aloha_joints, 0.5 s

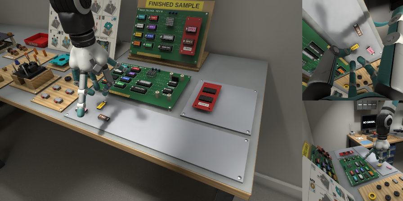R joints -29 39 118 0 24 -82, 453 220 62, 0 0 -100, -36 93 0, 26, tips 0 -21 146, 113 -37 129, 12 17 147, -12 17 146, -110 -35 132. Torso joints 807. Camera 269 -257 406, 48 60 -64, 74 -67 -7
[-0.508, 0.675, 2.051, -0.003, 0.418, -1.427, 0.16, 0.000, -0.021, 0.146, 0.113, -0.037, 0.129, 0.012, 0.017, 0.147, -0.012, 0.017, 0.146, -0.110, -0.035, 0.132, 0.807]

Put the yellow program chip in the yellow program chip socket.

[-0.513, 0.790, 2.034, -0.003, 0.318, -1.421, 0.17, 0.000, -0.021, 0.146, 0.114, -0.036, 0.129, 0.013, 0.018, 0.146, -0.012, 0.017, 0.146, -0.114, -0.037, 0.128, 0.807]
